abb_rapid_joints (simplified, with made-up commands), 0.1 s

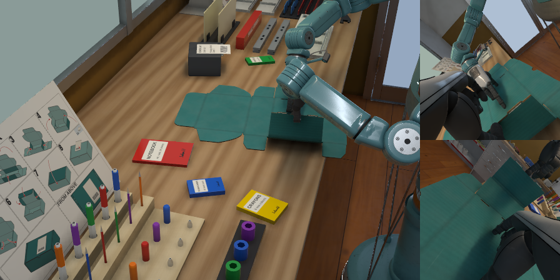R joints 70 25 -88 82 89 -45 -35, 464 -15 12, 0 0 -100, 9 100 0, 75, tips 15 -15 121, 15 106 123, 6 43 75. L joints 40 32 -24 94 86 -88 -57, 454 152 116, 0 -20 -98, 0 98 -20, 28, tips 16 -17 106, 16 -78 108, 6 -44 74. Torso joints 349. Base. Camera 471 1474 879, 14 -82 -55, -99 -17 1
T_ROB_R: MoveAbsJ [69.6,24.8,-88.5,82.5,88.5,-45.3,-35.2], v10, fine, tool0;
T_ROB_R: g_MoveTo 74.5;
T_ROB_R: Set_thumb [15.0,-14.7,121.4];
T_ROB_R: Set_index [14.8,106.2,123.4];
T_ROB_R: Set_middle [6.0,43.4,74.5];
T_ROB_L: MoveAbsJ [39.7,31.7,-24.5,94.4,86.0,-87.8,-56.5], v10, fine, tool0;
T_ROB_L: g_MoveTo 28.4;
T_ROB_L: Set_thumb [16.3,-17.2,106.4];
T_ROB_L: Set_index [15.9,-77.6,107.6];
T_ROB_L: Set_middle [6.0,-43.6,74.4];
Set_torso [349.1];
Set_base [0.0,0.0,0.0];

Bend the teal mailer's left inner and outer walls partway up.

T_ROB_R: MoveAbsJ [68.1,24.5,-88.5,80.8,89.1,-44.4,-37.5], v80, fine, tool0;
T_ROB_R: g_MoveTo 59.5;
T_ROB_R: Set_thumb [12.5,-6.0,123.6];
T_ROB_R: Set_index [14.5,104.3,123.9];
T_ROB_R: Set_middle [6.6,43.2,75.0];
T_ROB_L: MoveAbsJ [41.7,27.6,-27.5,95.2,82.9,-86.3,-52.3], v300, fine, tool0;
T_ROB_L: g_MoveTo 27.9;
T_ROB_L: Set_thumb [15.9,-16.9,106.5];
T_ROB_L: Set_index [15.7,-77.7,107.7];
T_ROB_L: Set_middle [5.7,-43.6,74.7];
